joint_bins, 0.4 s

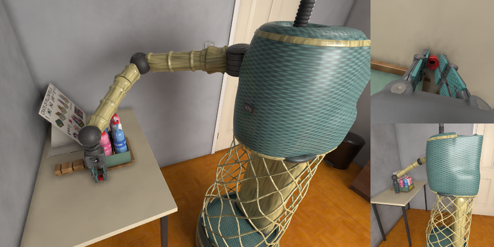R joints 78 50 75 94 81 67 -38, 751 -305 20, 0 1 -100, 100 -10 0, 25. Torso joints 736. Base. Camera 743 433 737, -44 -72 -54, -87 49 5

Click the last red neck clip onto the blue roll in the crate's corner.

128 128 128 128 128 128 128 35 128 128 128 128
